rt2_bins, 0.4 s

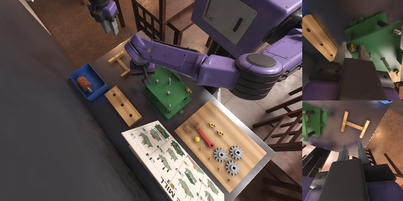R 495 -278 261, 0 1 -100, 54 -84 -1, 28. L 489 -58 136, 0 1 -100, -85 53 1, 36. Base. Camera 633 249 736, -16 -32 -93, -80 59 -6

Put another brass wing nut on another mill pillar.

0 128 128 128 128 128 128 178 127 131 158 128 128 128 157 128 128 128
